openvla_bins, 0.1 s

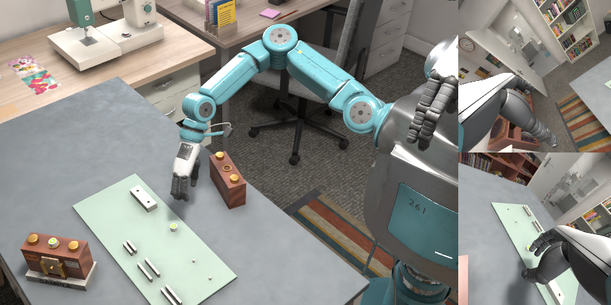R -108 98 1333, 1 75 66, -45 59 -67, 39, tips 14 20 124, 24 73 125, 6 73 125. L 288 -44 703, -7 80 60, 67 -41 63, 96, tips 15 12 123, 21 -106 124, 4 -106 125. Base. Camera 1048, -1 -75 -66

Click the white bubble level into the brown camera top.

120 141 123 128 128 128 102 128 128 128 128 128 128 128 128 128 128 128 128 128 128 128 255 128 128 128 128 128 128 128 128 128 128 128 128
